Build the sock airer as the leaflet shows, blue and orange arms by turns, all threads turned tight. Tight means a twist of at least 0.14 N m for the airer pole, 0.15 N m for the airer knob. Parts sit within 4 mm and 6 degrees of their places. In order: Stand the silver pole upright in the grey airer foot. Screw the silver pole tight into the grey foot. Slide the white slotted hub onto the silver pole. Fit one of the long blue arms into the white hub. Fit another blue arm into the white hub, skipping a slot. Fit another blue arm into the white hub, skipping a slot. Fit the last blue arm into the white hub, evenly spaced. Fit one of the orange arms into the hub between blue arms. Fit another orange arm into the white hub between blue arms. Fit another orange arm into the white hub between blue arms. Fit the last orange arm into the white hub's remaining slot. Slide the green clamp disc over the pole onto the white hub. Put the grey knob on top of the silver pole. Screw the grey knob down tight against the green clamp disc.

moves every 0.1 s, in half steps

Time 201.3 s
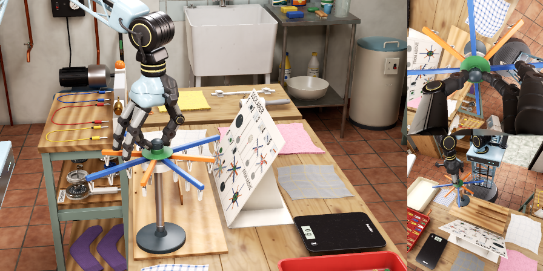C526 R469652565500600500408500460023t500476675i530594676m500523677r470595676e371544614

R498502499500576500500
R500502497500550500500
R500502497500524500500
R498502496
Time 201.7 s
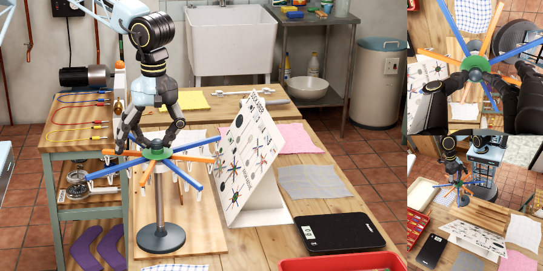C526 R469652565500600500401500490023t500476675i530594676m500522677r470595676e374551623

hold
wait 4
Rt500522491m500468485
Rt500510497m500486495
Rt500499500m500499500
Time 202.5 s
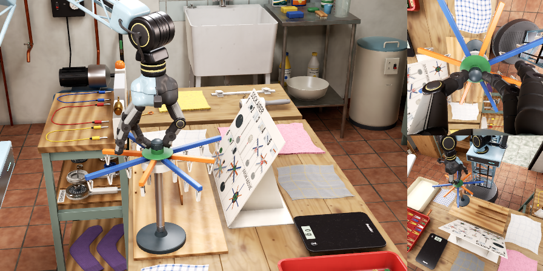C526 R469652565500600500401500490024t500475676i530594676m500523677r470595676e374551623

Rm500501500
hold
Rt500500499m500501500
R498492499t500499500m500502500
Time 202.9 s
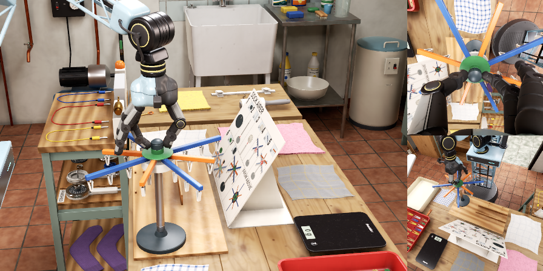C526 R468653565500600500400500490028t500473676i530594676m500524677r470595676e374551623

R500480497t500494500i500507497m500506500r500507497
R502458491500498497500t500489500i500517491m500510501r500516491
R505442481499494492500t500486500i500517491m500512501r500517491
R510442462496484479500t500487500i500516490m500513501r500516490
